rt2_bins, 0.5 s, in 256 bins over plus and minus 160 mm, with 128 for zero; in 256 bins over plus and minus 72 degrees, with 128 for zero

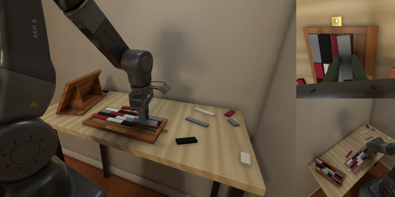R 407 -97 56, 18 1 -98, -97 -18 -18, 23. Base. Camera -20 -363 342, 80 47 -37, 51 -86 0

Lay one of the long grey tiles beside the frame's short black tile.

0 127 129 121 129 128 124 222 128 128 128
